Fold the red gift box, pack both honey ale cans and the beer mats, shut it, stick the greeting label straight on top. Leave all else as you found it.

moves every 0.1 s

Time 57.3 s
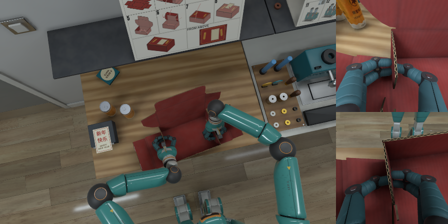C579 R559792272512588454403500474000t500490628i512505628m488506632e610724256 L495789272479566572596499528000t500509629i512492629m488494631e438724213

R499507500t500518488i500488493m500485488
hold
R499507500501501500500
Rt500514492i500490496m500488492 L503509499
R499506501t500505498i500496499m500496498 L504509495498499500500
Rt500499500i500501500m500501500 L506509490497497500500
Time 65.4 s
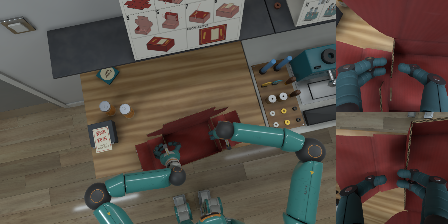C579 R566779278518598507408519467020t500481630i512519631m488517631e626708254 L498778261480581555594500535029t500524631i512479631m488478631e438715213

Ri500504503 L500475492490501494500t500510501
L499478491487502492500
L498479491486502492500t500501500
Ri500503502 L496480491486502491500i500499500
L492482491487502490500
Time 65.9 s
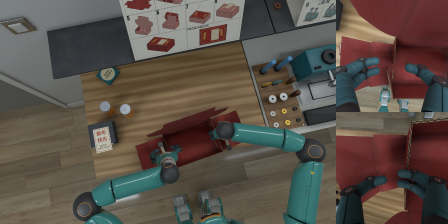C579 R566779278518598507408519467020t500481630i512519631m488518631e626707254 L498766255493593536594494532049t500534631i512468632m488468632e432706207

L487485491488502489500
Ri500502502 L480487490488502488500
L474489490489502487500
L470492490490501486500
L466497489492501487500
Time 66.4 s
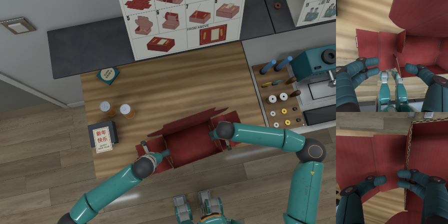C579 R566779278518598507408519467020t500481630i512518631m488518631e626708254 L487759249517597515592479532050t500534631i512467632m488468632e420703190

Ri500503502 L463504488495501489500
Ri500503501 L460511486497501491500
L457517485500500493500
L455520485502500493500
L455521485503500493500
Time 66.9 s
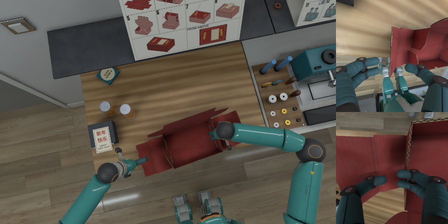C579 R566779278518598507408519467020t500481630i512518630m488518631e626708254 L465765241534593512588464532050t500534631i512467632m488468632e412702166

Rm500506503 L465516488502500495500
L483508495
hold
L501501501
hold
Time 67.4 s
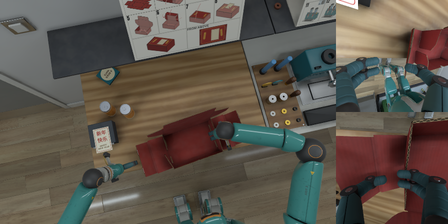C579 R566779278518598507408519467020t500481630i512518630m488519631e626708254 L456769238538591514586459531050t500534631i512467632m488467632e412700159

Ri500503503
L499504501
L496523499499501502500
Rm500504504 L494543497498501503500e499510508
Ri500504503 L496548498499501503500e499512510
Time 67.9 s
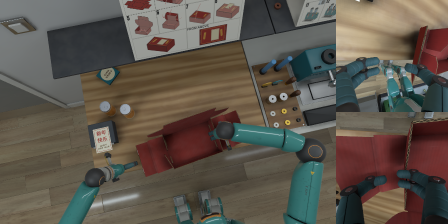C579 R566779278518598507408519467020t500481630i512517630m488519631e626708254 L455779237536592512587462531050t500534631i512467632m488467632e411702161

Rm500504503 L500540500
Rm500504503 L511523504500500500500
L520504509501499498500
L523490510502500494500
Ri500505503 L523481509503500491500
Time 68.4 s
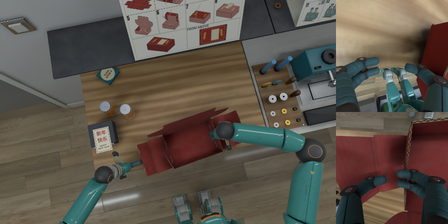C579 R566779278518598507408519467020t500481630i512517630m488518631e626708254 L460788238538592513587460530050t500534631i512467632m488467632e411707166

L523479509504500490500t500500499
L523480509504500490500
L525482510503500490500
L527485511503500490500
L528489512504500491500
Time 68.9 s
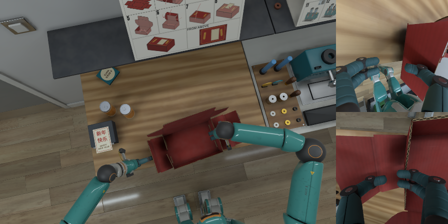C579 R566779278518598507408519467020t500481630i512517630m488518631e626708254 L475776244555581519577441527049t500534630i512467632m488467632e412708168

L529492512504500491500
Ri500506503 L530495512504500491500
L530499513505500491500t500500501e503510514
L530502514506500491500
L530503514506500492500
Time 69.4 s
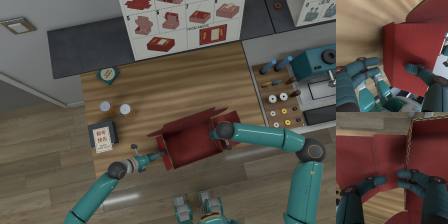C579 R566779278518598507408519467020t500481630i512518630m488518631e626708254 L490774250567570525567429521049t500534631i512467632m488467632e413713174

L528505514507500493500
Ri500505503 L524507514508500495500
L517508511506500503500
Rm500505503 L511509507503499511500t500501500
Ri500504503 L508509505501498516500
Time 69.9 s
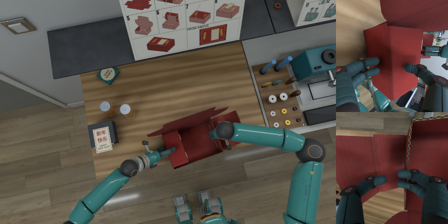C579 R566779278518598507408519467020t500481630i512519631m488518631e626708254 L503776256569564533564424512049t500533631i512467632m488467632e416717183

L505510504501497518500
L503511504501496519500
L502511505501496519500t500500501e513495523
L501511507501495519500e515497525
L501510507501495519500t500499501
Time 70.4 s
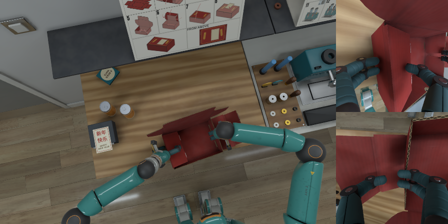C579 R566779278518598507408519467020t500481630i512519631m488518631e626707254 L505782258539584539586452516051t500536631i512467632m488467632e422713195

L501510507501495518500
L500509508501494518500t500498500
Ri500503504 L499508508502493518500
L500507508502493518500
L500507507501493518500t500498500
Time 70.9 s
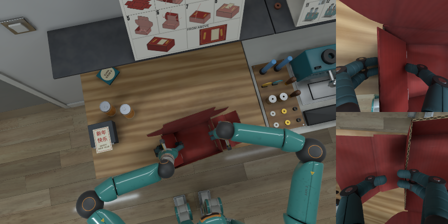C579 R566779278518598507408519467020t500481630i512517631m488518630e626707254 L504787262504590544595483526050t500535631i512467632m488467632e434715209

Ri500504503 L499508507501493517500e530501527
L496513508503493516500
L495516507505494514500t500499499
Rm500506504 L496510504503496508500
Ri500505502 L499504502501499503500
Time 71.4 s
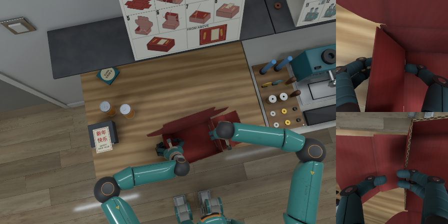C579 R566779278518598507408519467019t500481630i512517631m488518630e626708254 L501792265477585548593505536049t500534631i512467632m488467632e446718219

Ri500506502
L501503501
Li500504499
L500503500t500500501i500505499
L499502500
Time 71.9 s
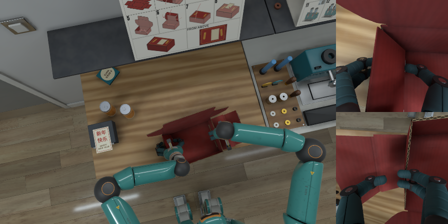C579 R566779278518598508408519467020t500481630i512518631m488518630e626708254 L501792265477584548593506536048t500534630i512468631m488467632e446718219

L498502500i500505499
L498502500i500505500
Ri500504502 L498502500i500505500
L497502500i500505500
L497501500i500505500
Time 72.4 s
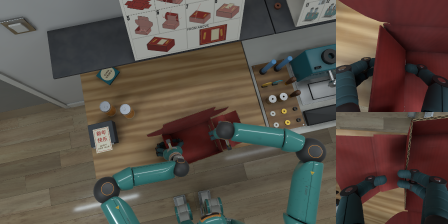C579 R566779278518598507408519467020t500481630i512519631m488518630e626708254 L500792265476584548593506536045t500534631i512476631m488467632e445718219

L497501500i500505500
Ri500503502 L497501500i500505500
L496501500t500499499i500505500
L496501500i500505500
L496501500i500505500
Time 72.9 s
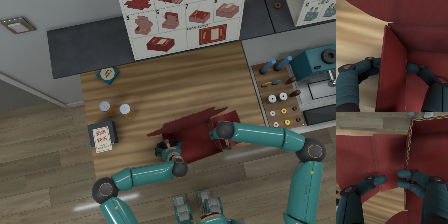C579 R566779278518598508408519467020t500481630i512519631m488518630e626708254 L499792264476584548593506536044t500537632i512483631m488467632e444718218

L496501500i500505500
Ri500502502m500507504 L496501500t500488496i500505497m500506498
L495501500t500480493i500509494m500513496
Lt500474489i500513491m500517494
Rm500506504 L497501500498499501500t500478491i500514492
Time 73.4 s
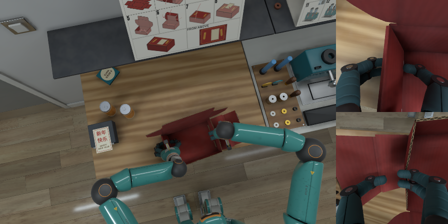C579 R566779278518598508408519467020t500481630i512518631m488519631e626708254 L498793264476585548593506536028t500527629i512486630m488478629e443718217

L499501500496498502500t500481491i500519490m500511495
L500501500495498502500t500488496i500520490m500508497
Rm500505503 L501501500496499501500t500490497i500521490m500507498
Rm500504503 L502501501497500501500t500490496i500521490m500506499
L503501501t500488495i500523489m500507499
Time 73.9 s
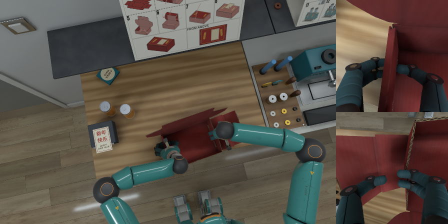C579 R566779278518598508408519467020t500481630i512518631m488519631e626708254 L496793263471587540591512540008t500516627i512492629m488489625e445717219

Lt500487494i500523488m500507498
Lt500486494i500524487m500507498
Lm500507497
Rm500503503 Li500523486
L504503502500501499500t500490495i500518490m500505497
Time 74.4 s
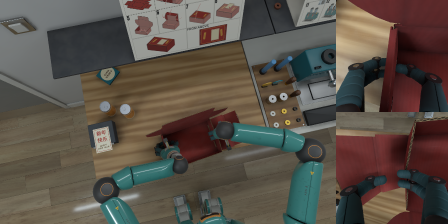C579 R566779278518598508408519467020t500481630i512518631m488519631e626708254 L496793263471587540591512540004t500514628i512494631m488492626e445717219

L504502502504503499500t500497498i500507497m500502499
L504502501508504498500t500501500i500499500m500499500
L504502501509504497500
L503502500508504497500
Ri500504503 L502505500506503499500t500500499
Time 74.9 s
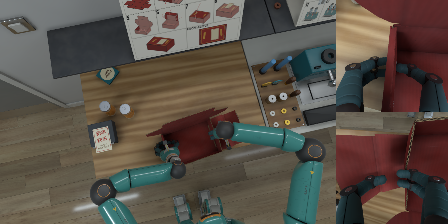C579 R566779278518598507408519467020t500481630i512517630m488518631e626708254 L497792264476583551593504536010t500516629i512489633m488488627e442718217

Rm500503502 L501508500504502500500i500505498
L500510500i500506497m500503498
L500512500i500507497m500504498
L499514500i500508496m500505498
L499515499t500498499i500509495m500505497
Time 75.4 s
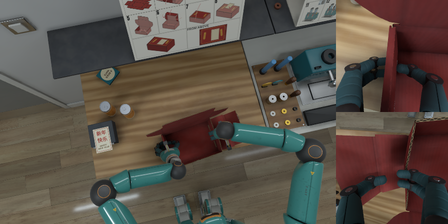C579 R566779278518598508408519467020t500481630i512517630m488518631e626708254 L497792264477583551593504536011t500516628i512488633m488487627e442719217

Ri500505503 L499515499t500498500i500506496m500499502
Rm500503501 Lt500496499i500507496
Lt500495499i500508496m500500502
hold
Li500508496m500502500
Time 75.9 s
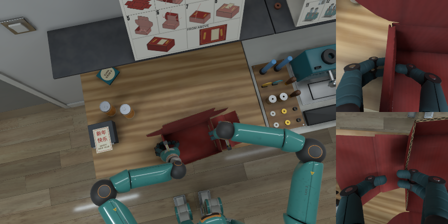C579 R566779278518598507408519467020t500481630i512517630m488518631e626708254 L498792264477583551593504536009t500513628i512488632m488486629e442719217

hold
Ri500506504 Lt500493496i500513493m500507497
Lt500487491i500518489m500512494
Lt500486490i500520488m500513493
Rm500502502 Lt500487491i500521488m500514493
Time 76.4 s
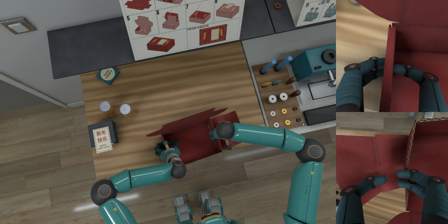C579 R566779278518598507408519467020t500481630i512517630m488518631e626708254 L498792264476583551593504537004t500509627i512488632m488488629e442719217

Ri500507504 L499514499
hold
hold
Lt500492495i500513493m500508496
Lt500499499i500503499m500502499
Lt500501500i500499500m500499500
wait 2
Ri500507504
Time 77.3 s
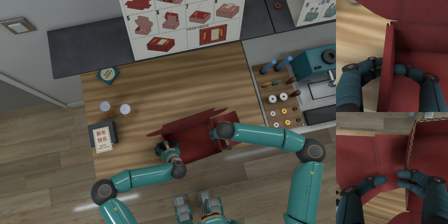C579 R566779278518598507408519467020t500481630i512518630m488518631e626708254 L498793264477583551593504536008t500510627i512485633m488484630e443719217

Li500503499
Li500504499m500503499
Lm500504499
Li500505498
hold
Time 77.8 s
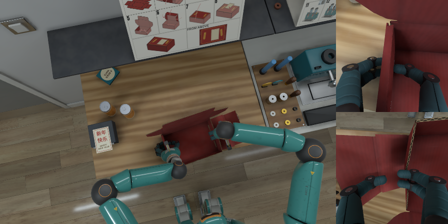C579 R566779278518598507408519467020t500481630i512518631m488518631e626708254 L498793264476583551593504536009t500511627i512485633m488485630e443719217

R501502500t500493500i500514503m500509502 Li500506498m500505499
R501489500499501499500t500485501i500525503m500520502
R501476500499500502500i500525502m500522501 Li500507498
R503466501498500508500i500519500m500511500
R507467503495500513500i500504499m500502499
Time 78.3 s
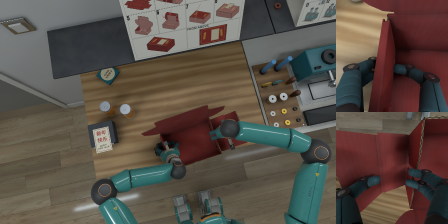C579 R567770278513599505407514467055t500467631i512543634m488537633e630704252 L497795264476582552593504536006t500511627i512487632m488487629e442720217

R511471507494500516500i500494498m500497499 Li500505498m500503498
R516478512494500517500i500489499m500496500
R520486517493500516500i500491499e529500486
R524491521494500515500m500498500e525502487 Lt500498499m500502499
R530495524496500511500e522505488 Lm500501499
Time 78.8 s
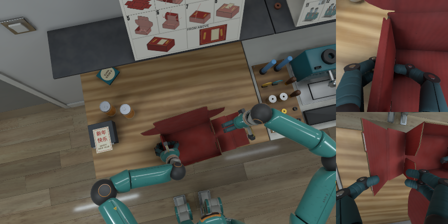C579 R576758285483598494407482467051t500466631i512534632m488533632e646702245 L497794264477582553594503535006t500511627i512488632m488488629e442720217

R536498525498500507500e517504490
R541500526499500502500e512501492
R545501527500500498500 Li500504498
R546503526501500497500 Lt500497499m500501499
R538502522501501497500
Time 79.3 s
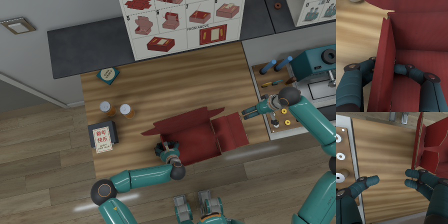C579 R599757298479597493408477467050t500466631i512534632m488533632e653704241 L497795264477582553594503535006t500511627i512488632m488488629e442720216

R520502512
R505501504 Lm500501500
hold
hold
R499501500 Li500504498m500501500
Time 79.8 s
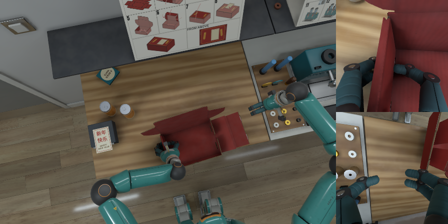C579 R605757301480598493408479468050t500466631i512534632m488533632e653704241 L498795264477582553594503535006t500511627i512488632m488487629e442720216

hold
R498501500 Lm500500499
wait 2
Lt500497498
Lm500501500
Lt500499501i500506496m500499501
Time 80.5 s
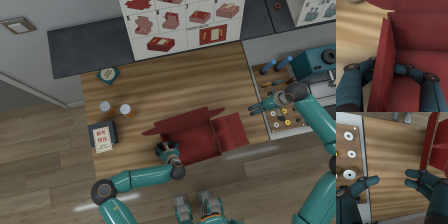C579 R604758301480598493408479468050t500466631i512534632m488533632e653704241 L498795264477582553594503535006t500511627i512488632m488487629e442720216

L499503500502501500500t500494498i500510494m500505499
L499501500502502499500t500488493i500515491m500510495
L499498500503502498500t500484490i500518489m500513493
L499496500503502498500
L500495500503502498500t500484489i500518489m500513493
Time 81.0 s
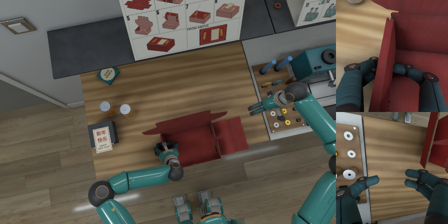C579 R604758301480598493408479468050t500466631i512534632m488533632e653704241 L497793264480581555594500533004t500509628i512488632m488487629e440720215

L501494500502502497500
L501496500
L500498500
hold
hold
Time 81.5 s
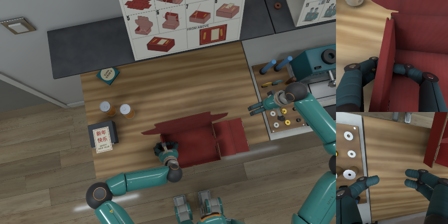C579 R604758301480598493408479468050t500466631i512534632m488533632e653704241 L497792264483581556595498532004t500509628i512488632m488487629e439719214

L497501506499500501500
L494501511499501502500e502494502
L492501513499501502500
L492500513499501503500
L492501513498500503500
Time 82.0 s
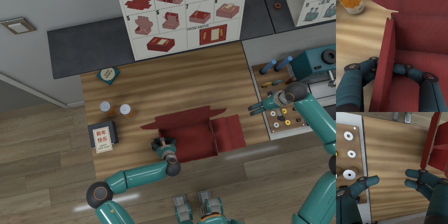C579 R604758301480598493408479468050t500466631i512534632m488533632e653704241 L494792270480581555595504530004t500509628i512488632m488487629e439717215

L493501513498500502500
L493500513499501502500
L493501513499501503500
L494502510
L496503507499501501500
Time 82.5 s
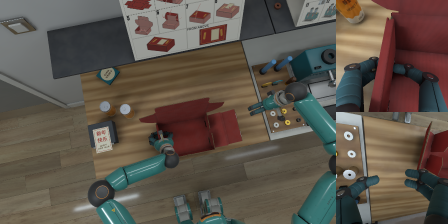C579 R604758301480598493408479468050t500466631i512534632m488533632e653704241 L490793277476581553595509529004t500509628i512488632m488487629e441716216

L498506504
L500507501500500500500
L499504500
L499502500
hold
hold
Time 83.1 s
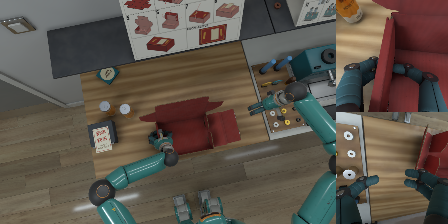C579 R604758301480598493408479468050t500466631i512534632m488533632e653704241 L490795277476582553595510529004t500509628i512488632m488487629e442717216

R497515486499504506500
R494529472497509512500
R494536469496510513500e528508477
R494539475497509511500
R496544485498505507500
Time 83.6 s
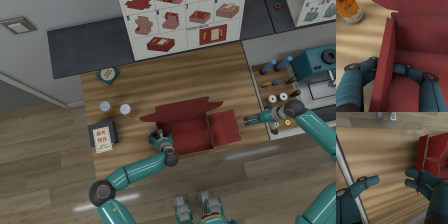C579 R601775289463592493409462482050t500466631i512534632m488533632e663708233 L490795277476582553595510529004t500509628i512488632m488487629e442717216

R498546494
R495539498
R490528498 Lt500484488i500518490
R483509497499500502500
R477493495499501505500
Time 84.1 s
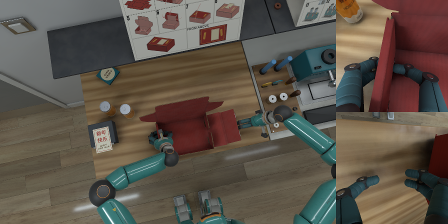C579 R595788287459591492411458483050t500466631i512534632m488533632e662716234 L490795277476582553595510529004t500509628i512488632m488487629e442717216

R476482496499501508500
R477478496498500510500e499495501
R477479495498499510500
R475482495498500510500
R473484495498500509500
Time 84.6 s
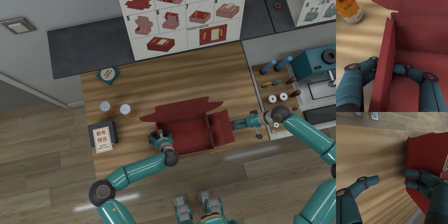C579 R581778285444582490419443485050t500466631i512533632m488533632e661715235 L490795277476582553595509529004t500509628i512488632m488487629e442717216

R472487495498500509500
R471490494498500509500
R470493493497500509500
R470497493497500509500e492508507
R469499492496500509500
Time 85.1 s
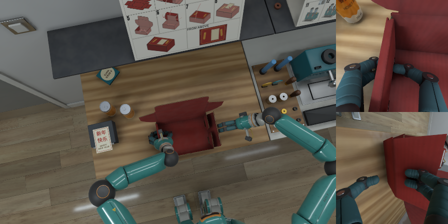C579 R564774281431571486430430488050t500466631i512533632m488533632e658719238 L490795277476582553595509529004t500509628i512488632m488487629e441717216

R469501491495500509500
R470503490495501509500
R473505491494501506500
R478507491493500502500
R485508493494499494500
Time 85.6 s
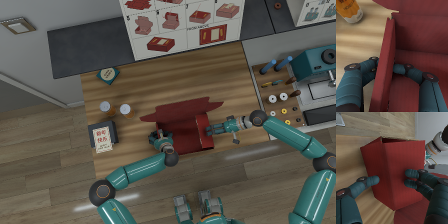C579 R551775276424562480438422496050t500466631i512533632m488532631e652727242 L490795277476582553595510529004t500509628i512488632m488487629e441717216

R491509495496498487500m500501501e480488514
R494510496497497483500e477484515
R495511496496496482500m500502501e474486515
R496511495496496482500
R498511494496496482500
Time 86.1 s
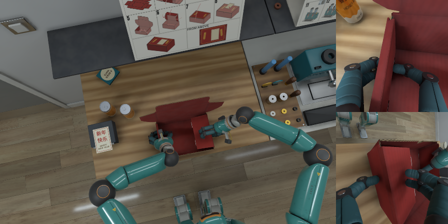C579 R548781273448580470417445497051t500466631i512533632m488535632e640720249 L490795277476582553595510529004t500509628i512488632m488487629e442717216

R499511494496496481500m500499501
R498510494497495482500
R498508494497494483500
R499508493496494482500m500497500
R499508493496494482500
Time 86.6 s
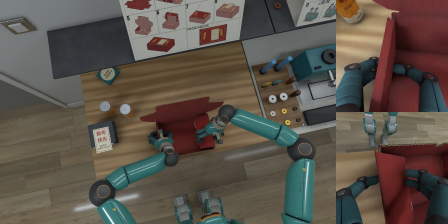C579 R548786269480589460404475491051t500466631i512533632m488535633e623717255 L490795277476582553595510529004t500509628i512488632m488487629e442717216

R500507493496494483500m500497500
R500507493496493483500m500497500
R501508493496493484500e463499503
R502512492495493485500
R504514493494494488500
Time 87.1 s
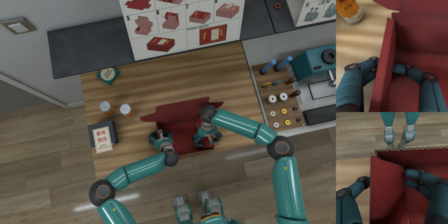C579 R549791265512586451402503480050t500466631i512533632m488533632e605717256 L490795277476582553595510529004t500509628i512488632m488487629e442717216

R503510495496496493500
R501504498m500498499
hold
hold
R501500500i500496499m500499500 Lt500484487i500517491
R502500500i500495499
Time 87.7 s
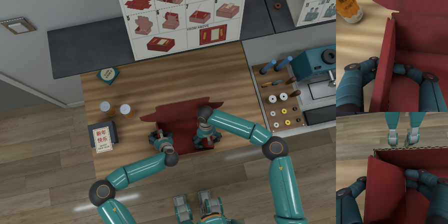C579 R550792264517585450403506477050t500466631i512532631m488534632e601720256 L490795277476582553595510529004t500509628i512488632m488487629e442717216

R503501501m500499500
R504501501i500501499m500498499
R504500501t500509497i500495497m500492497
R504500501t500516494i500488495m500485495
Rt500521491i500483494m500480493
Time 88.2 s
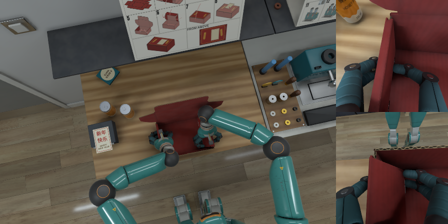C579 R552792264517585450403506478037t500475628i512528629m488530630e602720256 L490794277476582553595509529004t500509628i512488632m488487629e442717216

R504501500t500515494
R503500500t500515494i500485495m500482493
R502499501t500512495i500489497m500488496
R503499502t500513495i500488497m500487495
Rt500513494m500487494
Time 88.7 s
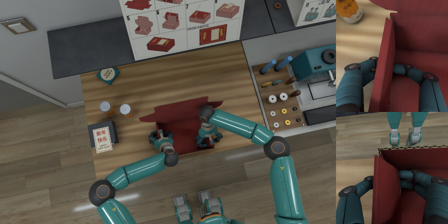C579 R553793265518585450403507477024t500481627i512520629m488522630e602720256 L490794277476582553595509529004t500509628i512488632m488487629e441717216

R504500501t500515493i500486495m500485493
R504499501t500515493i500486494m500484492
R504499501
R504499502t500515493i500485494m500484492
R504500502501501501500
